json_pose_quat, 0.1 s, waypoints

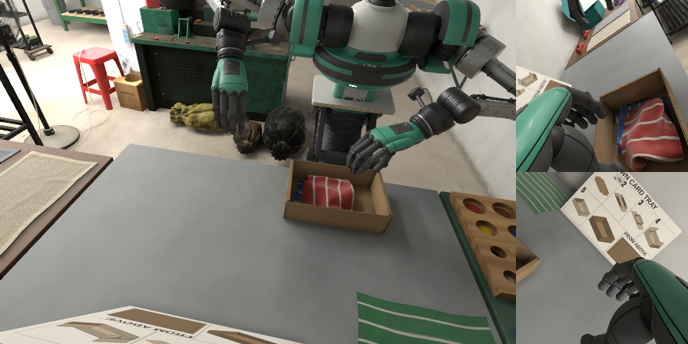R 445 -324 1012, 10 2 -99, 97 24 10, 60, tips 15 9 125, 21 85 125, 4 84 126, -13 85 122, -28 87 109. L 443 -11 938, 8 -23 -97, -30 92 -25, 60, tips 15 -9 124, 21 -84 125, 4 -84 125, -12 -85 121, -28 -87 109. Base. Camera 1018 -191 1357, -76 -10 -65, -17 98 5
{"right": {"position": [0.445, -0.324, 1.012], "rotation": [0.033, 0.616, 0.786, 0.038], "gripper": 0.060, "thumb": [0.015, 0.009, 0.125], "index": [0.021, 0.085, 0.125], "middle": [0.004, 0.084, 0.126], "ring": [-0.013, 0.085, 0.122], "little": [-0.028, 0.087, 0.109]}, "left": {"position": [0.443, -0.011, 0.938], "rotation": [0.020, -0.156, 0.980, -0.123], "gripper": 0.060, "thumb": [0.015, -0.009, 0.124], "index": [0.021, -0.084, 0.125], "middle": [0.004, -0.084, 0.125], "ring": [-0.012, -0.085, 0.121], "little": [-0.028, -0.087, 0.109]}, "base": [0.000, 0.000, 0.000]}

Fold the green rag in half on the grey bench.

{"right": {"position": [0.444, -0.323, 1.012], "rotation": [0.033, 0.613, 0.789, 0.039], "little": [-0.028, 0.088, 0.109]}, "left": {"position": [0.443, -0.017, 0.938], "rotation": [0.020, -0.150, 0.981, -0.124], "little": [-0.028, -0.086, 0.109]}, "base": [0.001, 0.005, 0.000]}
